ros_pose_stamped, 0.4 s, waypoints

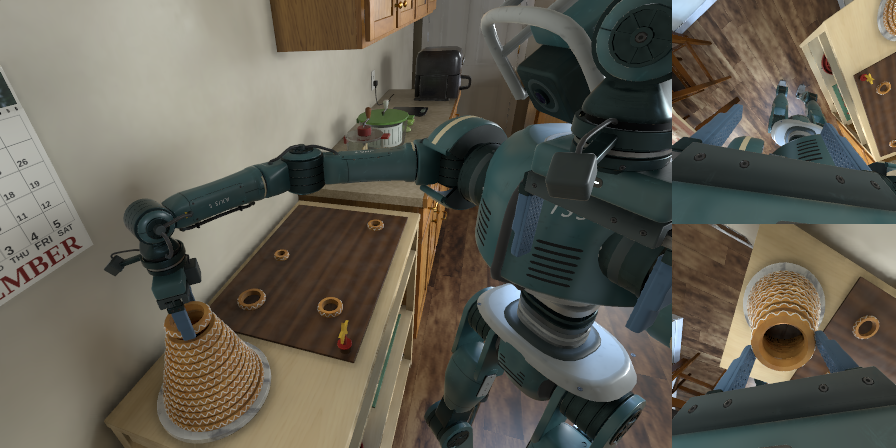R 622 -275 224, -1 0 -100, -12 -99 0, 82. L 245 154 470, 0 0 -100, 0 -100 0, 110. Base. Camera 552 310 715, -33 -78 -53, -90 43 -7
right_pose: {position: {x: 0.6223, y: -0.2752, z: 0.2236}, orientation: {x: -0.998, y: 0.060, z: 0.004, w: 0.001}}
right_gripper: {position: 0.0825}
left_pose: {position: {x: 0.2447, y: 0.1536, z: 0.4704}, orientation: {x: 1.000, y: 0.001, z: 0.000, w: 0.001}}
left_gripper: {position: 0.1100}
base: {forward: 0.0000, left: 0.0000, turn_left: 0.000}

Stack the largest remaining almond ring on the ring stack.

right_pose: {position: {x: 0.6223, y: -0.2751, z: 0.2140}, orientation: {x: -0.998, y: 0.060, z: 0.004, w: 0.001}}
right_gripper: {position: 0.0945}
left_pose: {position: {x: 0.2447, y: 0.1537, z: 0.4704}, orientation: {x: 1.000, y: 0.001, z: 0.001, w: 0.001}}
